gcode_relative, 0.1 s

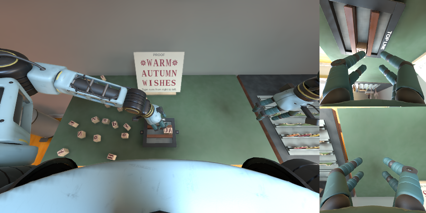R 307 -431 193, 0 0 -100, 0 100 0, 44, tips 19 -30 131, 19 30 131, -19 30 131, -19 -30 131. L 321 -12 87, 6 -41 -91, 99 16 -1, 31, tips 18 24 131, 19 -24 131, -19 -23 131, -19 23 131. Base. Head 0 60. Camera 119 -2 583, 50 0 -87, 0 -100 0

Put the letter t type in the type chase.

T2 G91 G1 X19.1 Y21.1 Z1.0 A-0.6 B-0.4 C6.2 S31.4
